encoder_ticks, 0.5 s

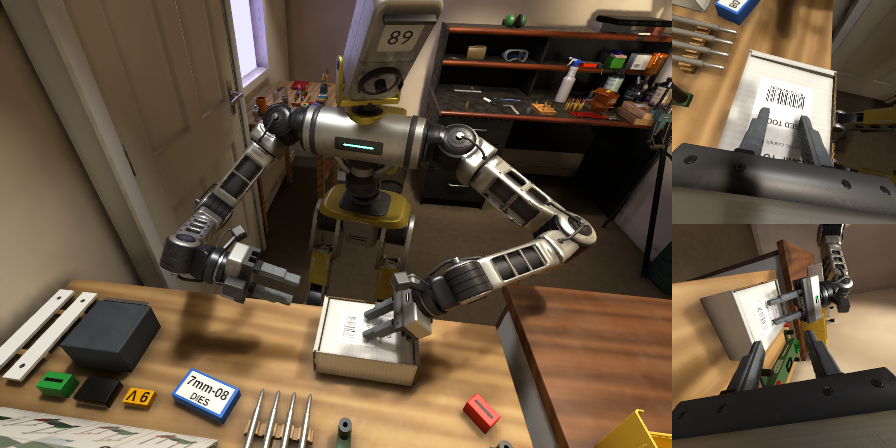R joints 42 28 -30 89 110 -80 28, 454 -43 164, -15 94 -31, -5 30 95, 50. L joints 55 57 -61 110 -81 57 -41, 431 116 90, 12 -70 -70, -99 -16 -1, 36. Torso joints 381. Base. Camera 826 149 641, -76 -21 -61, -28 96 2
2527,2370,1702,3061,3300,1135,2365,50,2670,2696,1351,3302,1130,2699,1587,36,381,0,0,2048

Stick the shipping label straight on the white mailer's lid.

2527,2371,1702,3060,3301,1134,2364,50,2694,2664,1344,3303,1107,2714,1635,36,381,0,0,2048
